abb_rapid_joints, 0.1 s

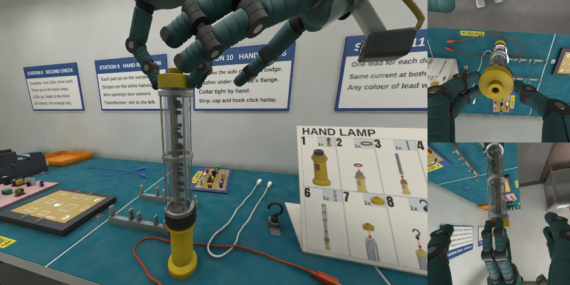R joints 79 72 -49 137 75 -43 -58, 396 -16 336, 40 77 -50, -89 46 0, 126, tips 0 -76 145, 12 74 147, -12 74 147. L joints 136 51 -101 100 -57 75 143, 435 54 332, 11 -4 -99, 25 97 -1, 42, tips 0 28 145, 12 -33 146, -12 -31 147. Torso joints 477. Base. Camera 201 -1 285, 98 -1 -20, -1 -100 0
T_ROB_R: MoveAbsJ [79.4,72.5,-49.2,137.3,75.2,-43.0,-58.2], vmax, fine, tool0;
T_ROB_R: g_MoveTo 126.1;
T_ROB_R: Set_thumb [0.0,-75.8,145.2];
T_ROB_R: Set_index [11.5,73.7,146.9];
T_ROB_R: Set_middle [-11.5,74.4,146.9];
T_ROB_L: MoveAbsJ [135.6,51.5,-101.1,99.7,-57.4,74.9,143.2], vmax, fine, tool0;
T_ROB_L: g_MoveTo 42.4;
T_ROB_L: Set_thumb [0.0,27.7,144.8];
T_ROB_L: Set_index [11.5,-32.8,146.3];
T_ROB_L: Set_middle [-11.5,-30.8,146.9];
Set_torso [476.9];
Set_base [0.0,0.0,0.0];

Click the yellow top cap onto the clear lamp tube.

T_ROB_R: Set_thumb [0.0,-75.2,145.8];
T_ROB_R: Set_index [11.5,73.1,146.8];
T_ROB_R: Set_middle [-11.5,74.3,146.9];
T_ROB_L: MoveAbsJ [135.4,51.4,-101.2,99.6,-57.4,74.9,143.1], vmax, fine, tool0;
T_ROB_L: g_MoveTo 46.9;
T_ROB_L: Set_thumb [0.0,30.7,144.8];
T_ROB_L: Set_index [11.5,-35.8,146.3];
T_ROB_L: Set_middle [-11.5,-33.8,146.9];
Set_base [0.1,0.0,0.0];
